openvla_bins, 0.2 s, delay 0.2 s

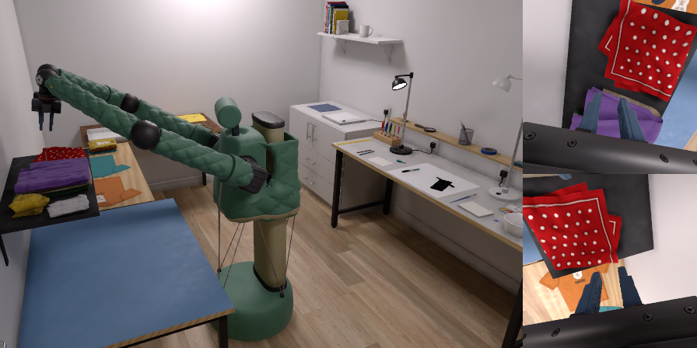R -985 -251 1913, -19 93 31, -89 -3 -45, 25. L -933 -201 1802, -19 93 31, 89 3 45, 25. Base. Camera 1065, 0 -92 -40

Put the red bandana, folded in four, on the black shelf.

129 127 128 128 128 128 59 129 127 128 128 128 128 59 131 128 128
